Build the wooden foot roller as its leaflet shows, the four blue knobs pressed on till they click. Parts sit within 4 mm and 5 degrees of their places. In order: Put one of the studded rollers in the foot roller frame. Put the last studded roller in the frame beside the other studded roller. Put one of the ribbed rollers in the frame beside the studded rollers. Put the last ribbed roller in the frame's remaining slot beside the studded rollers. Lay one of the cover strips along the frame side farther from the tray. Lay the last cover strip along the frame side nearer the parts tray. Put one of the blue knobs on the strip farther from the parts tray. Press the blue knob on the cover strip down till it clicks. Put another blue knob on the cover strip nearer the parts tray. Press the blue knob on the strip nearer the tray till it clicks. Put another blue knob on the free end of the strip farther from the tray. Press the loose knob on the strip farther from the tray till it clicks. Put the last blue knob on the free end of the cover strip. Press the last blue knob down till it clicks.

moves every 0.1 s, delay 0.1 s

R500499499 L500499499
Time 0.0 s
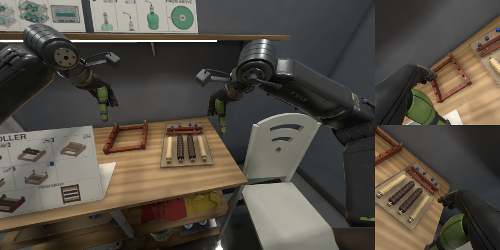C534 R527556346500600499481501598096t515488623i521606624m504606625r487607622l472604602e600537308 L432550355500600500519500402096t515512623i521394624m504394625r487393622l472396602e392539281 E489534

hold
Li501500500r500511501l500502501
Li502500500m501500500r500542494l502524507
Li502500500m502500500r502563467l506554496
Lr503549448l507560467
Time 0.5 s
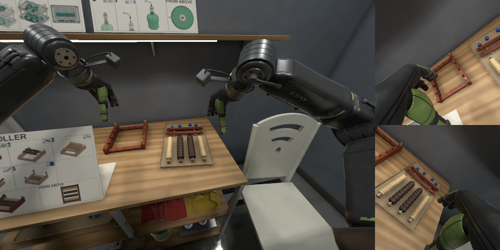C534 R527556346500600499481501598096t515488623i521606624m504606625r487607622l472604602e600537308 L432550355500600500519500402096t515512623i523395624m505394625r488440612l475426609e392539281 E489534

Ll504536455
Ll501509467
Ll500499486
Lr500499495l501500495
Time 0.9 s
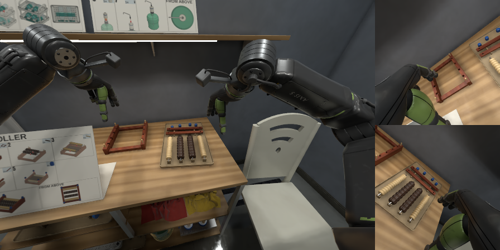C534 R527556346500600499481501598096t515488623i521606624m504606625r487607622l472604602e600537308 L432550355500600500519500402096t515512623i523394624m506394625r490461570l478462563e392539281 E489534

R500496499 L500496499l501499497
R500490499e500491500 L500490499r500500498e500491500
R500481499e500482500 L500481498r500500499e500483500
R500475499e499478500 L500475498e501478500
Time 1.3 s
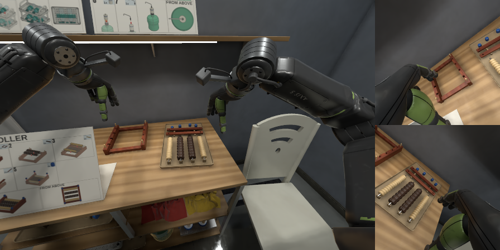C534 R527555346500600499481501598096t515488623i521606624m504606625r487607622l472604602e600537308 L432549355500600500519500402096t515512623i523394624m506394625r490460567l479461560e392539281 E489534

R500477498e499480501 L500477499e502480501
R500477498e499480501 L500477499e501480501
R500477499e499479501 L500477499e500479500
R500479499e500479500 L500479499e500479500
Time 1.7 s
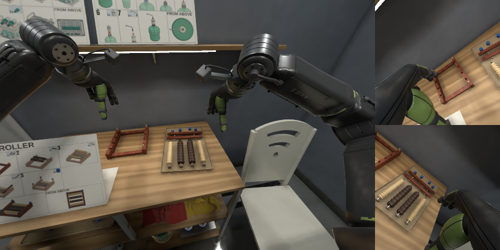C534 R527554346500600499481501598096t515488623i521606624m504606625r487607622l472604602e600536308 L432548355500600500519500402096t515512623i523394624m506394625r490460566l479461560e393538281 E489534

R500482499e501481500 L500482499e499481500
R500488499e502486500 L500488499e498486499
hold
hold
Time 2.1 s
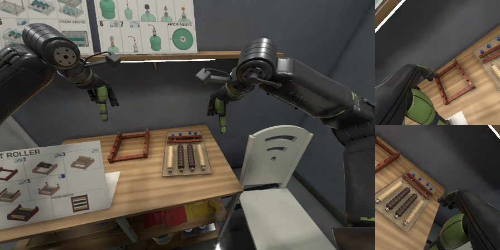C534 R527556346500600499481501598096t515488623i521606624m504606625r487607622l472604602e600537308 L432550355500600500519500402096t515512623i523394624m506394625r490460566l479461560e392539280 E489534

hold
L500497498
hold
B500500498
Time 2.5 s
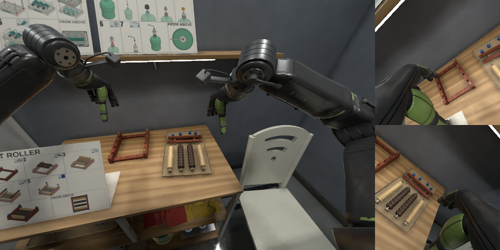C534 R527556346500600499481501598096t515488623i521606624m504606625r487607622l472604602e600537308 L432550355500600500519500402096t515512623i523394624m506394625r490460566l479461560e392539280 E489534

B501501492
L500499499 B502503484
B503504474
B504505465
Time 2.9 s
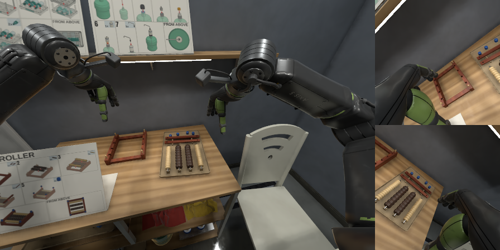C534 R527556346500600499481501598096t515488623i521606624m504606625r487607622l472604602e600537308 L432550355500600500519500402096t515512623i523394624m506394625r490460566l479461560e392539281 E489534

B505506456
B505508448
B506509442
B507510436
